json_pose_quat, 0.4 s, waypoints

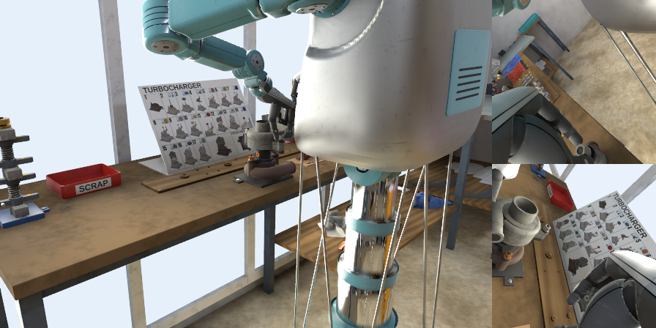R 398 -215 202, 0 0 -100, 70 72 0, 17, tips 15 25 124, 16 69 126, 6 44 74. L 305 -5 150, 0 0 -100, 19 98 0, 8, tips 15 -31 124, 16 -62 125, 7 -45 63. Base. Camera -438 827 406, 70 -65 -30, -68 -73 0
{"right": {"position": [0.398, -0.215, 0.202], "rotation": [0.001, 0.376, 0.927, -0.001], "gripper": 0.017, "thumb": [0.015, 0.025, 0.124], "index": [0.016, 0.069, 0.126], "middle": [0.006, 0.044, 0.074]}, "left": {"position": [0.305, -0.005, 0.150], "rotation": [0.001, -0.094, -0.996, 0.001], "gripper": 0.008, "thumb": [0.015, -0.031, 0.124], "index": [0.016, -0.062, 0.125], "middle": [0.007, -0.045, 0.063]}, "base": [0.000, 0.000, 0.000]}

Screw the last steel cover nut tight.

{"right": {"thumb": [0.015, 0.024, 0.124], "middle": [0.006, 0.044, 0.075]}, "left": {"position": [0.305, -0.005, 0.154], "gripper": 0.009, "thumb": [0.015, -0.030, 0.124], "index": [0.016, -0.063, 0.125], "middle": [0.006, -0.045, 0.071]}}
